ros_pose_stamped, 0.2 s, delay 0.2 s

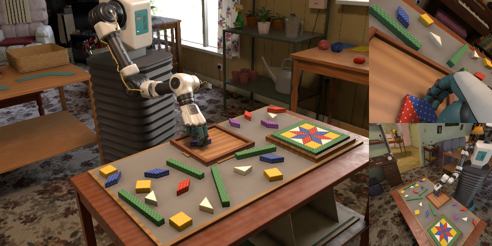R 585 -292 41, 0 0 -100, 86 -51 0, 23, tips 15 28 124, 24 69 125, 6 64 124, -10 42 56, -22 42 51. Base. Camera 1291 -1285 656, -56 72 -41, 80 59 -5
pose: {position: {x: 0.5850, y: -0.2916, z: 0.0411}, orientation: {x: -0.869, y: -0.495, z: -0.001, w: 0.001}}
gripper: {position: 0.0234}
thumb: {thumb_x: 0.0146, thumb_y: 0.0280, thumb_z: 0.1241}
index: {index_x: 0.0240, index_y: 0.0687, index_z: 0.1252}
middle: {middle_x: 0.0064, middle_y: 0.0642, middle_z: 0.1238}
ring: {ring_x: -0.0104, ring_y: 0.0421, ring_z: 0.0561}
little: {little_x: -0.0219, little_y: 0.0424, little_z: 0.0509}
base: {forward: 0.0000, left: 0.0000, turn_left: 0.000}

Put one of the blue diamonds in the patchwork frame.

pose: {position: {x: 0.5842, y: -0.2912, z: 0.0402}, orientation: {x: -0.869, y: -0.495, z: -0.001, w: 0.001}}
gripper: {position: 0.0303}
thumb: {thumb_x: 0.0145, thumb_y: 0.0235, thumb_z: 0.1243}
index: {index_x: 0.0238, index_y: 0.0732, index_z: 0.1253}
middle: {middle_x: 0.0064, middle_y: 0.0694, middle_z: 0.1241}
ring: {ring_x: -0.0106, ring_y: 0.0423, ring_z: 0.0560}
little: {little_x: -0.0213, little_y: 0.0416, little_z: 0.0515}
base: {forward: -0.0001, left: 0.0001, turn_left: 0.000}
